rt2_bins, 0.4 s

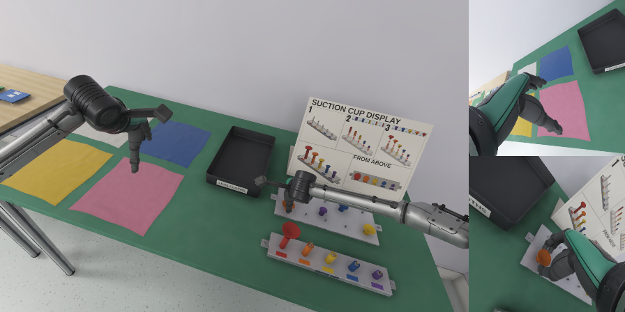R 621 -243 35, -5 -14 -99, 95 -31 0, 34, tips 15 22 124, 24 71 125, 6 71 125, -10 40 60, -21 39 55. L 623 192 228, 0 0 -100, -100 -1 0, 96, tips 15 12 123, 21 -106 124, 4 -106 125, -13 -107 122, -28 -104 102. Base. Camera 191 21 619, 74 -11 -67, -4 -99 11

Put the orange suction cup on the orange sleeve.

0 128 128 140 128 128 128 173 128 125 129 128 130 128 128 130 129 128 129 130 128 129 128 128 128 128 128 128 128 0 128 128 128 128 128 128 128 128 128 128 128 128 128 128 128 128 128 128
